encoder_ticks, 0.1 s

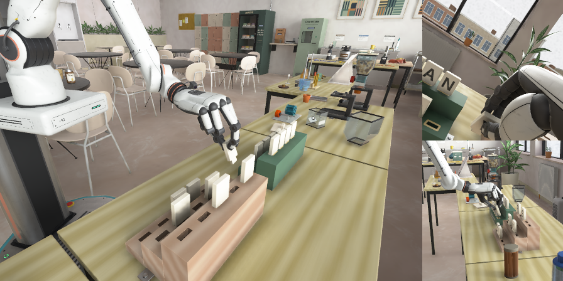R joints -4 33 120 47 -51 2, 744 -35 140, 49 -14 -86, 79 -37 50, 6, tips 21 50 176, 34 76 178, 9 79 177, -14 60 80, -31 60 72. Torso joints 533. Base. Camera 838 -606 418, -22 88 -43, 97 26 2
2006,2426,3414,2584,1470,2073,6,21,50,176,34,76,178,9,79,177,-14,60,80,-31,60,72,533,0,0,2048

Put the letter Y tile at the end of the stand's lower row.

1958,2454,3358,2648,1491,2041,0,24,77,166,31,63,172,8,68,172,-15,60,79,-31,60,72,533,0,0,2048
